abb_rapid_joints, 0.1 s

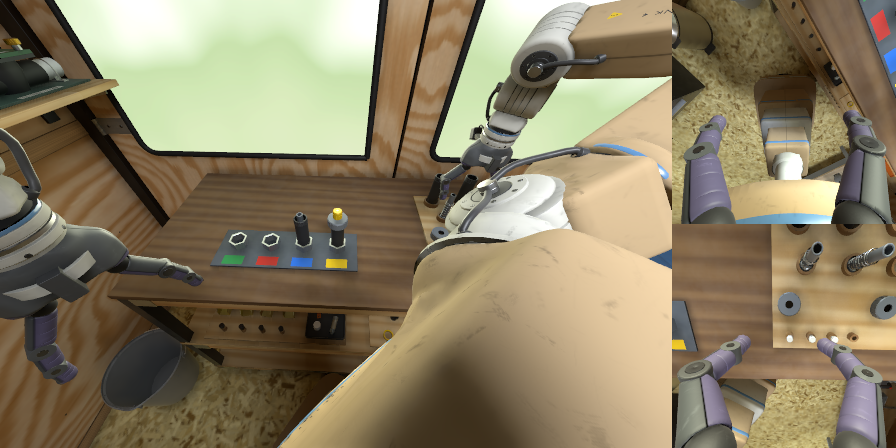R joints 48 138 -57 121 -68 22 -126, 100 -608 195, 6 -7 -100, -83 -55 -1, 74, tips 0 -45 146, 0 45 147. L joints 135 -12 -107 81 -71 45 -86, 347 -2 253, 0 0 -100, 0 -100 0, 126, tips 0 75 146, 0 -74 147. Torso joints 430. Base. Head -52 45. Camera 76 -67 541, 43 -55 -71, -79 -62 0
T_ROB_R: MoveAbsJ [48.0,138.4,-57.1,120.7,-68.2,22.5,-125.8], vmax, fine, tool0;
T_ROB_R: g_MoveTo 74.0;
T_ROB_R: Set_thumb [0.0,-45.3,145.7];
T_ROB_R: Set_index [0.0,45.4,146.7];
T_ROB_L: MoveAbsJ [134.7,-11.5,-106.8,80.7,-70.8,44.9,-86.2], vmax, fine, tool0;
T_ROB_L: g_MoveTo 126.1;
T_ROB_L: Set_thumb [0.0,74.6,146.0];
T_ROB_L: Set_index [0.0,-74.0,146.6];
Set_torso [430.0];
Set_base [0.0,0.0,0.0];
Set_head [-52.0,45.0];

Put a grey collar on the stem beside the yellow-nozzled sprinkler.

T_ROB_R: MoveAbsJ [48.5,141.3,-64.5,112.2,-68.6,25.3,-133.1], vmax, fine, tool0;
T_ROB_R: g_MoveTo 74.3;
T_ROB_R: Set_thumb [0.0,-45.1,145.6];
T_ROB_R: Set_index [0.0,45.7,146.1];
T_ROB_L: MoveAbsJ [134.7,-11.6,-106.8,80.7,-70.8,44.9,-86.2], vmax, fine, tool0;
Set_base [0.2,0.1,0.0];
